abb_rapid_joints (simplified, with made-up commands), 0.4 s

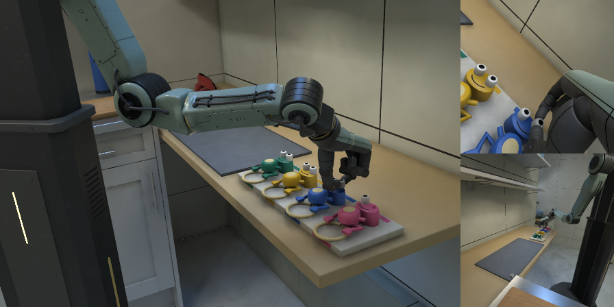R joints 97 18 79 35 -77 -63, 135 -568 55, 3 -4 -100, 80 -59 5, 3, tips 22 40 128, 24 70 130, 8 54 76, -14 51 67. Torso joints 771. Base. Camera -778 -619 493, 89 29 -36, 28 -96 -8
MoveAbsJ [97.2,18.2,79.3,34.7,-77.4,-62.6], v10, fine, tool0;
g_MoveTo 3.1;
Set_thumb [22.5,39.6,128.1];
Set_index [24.2,69.9,130.4];
Set_middle [8.1,53.8,75.9];
Set_ring [-13.6,51.3,67.1];
Set_torso [770.7];
Set_base [0.0,0.0,0.0];

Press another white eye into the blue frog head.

MoveAbsJ [97.1,18.3,77.6,34.9,-76.1,-63.5], v20, fine, tool0;
g_MoveTo 0.0;
Set_thumb [23.5,48.4,124.7];
Set_index [25.9,60.4,125.3];
Set_middle [8.2,53.0,76.4];
Set_ring [-13.6,51.3,67.0];
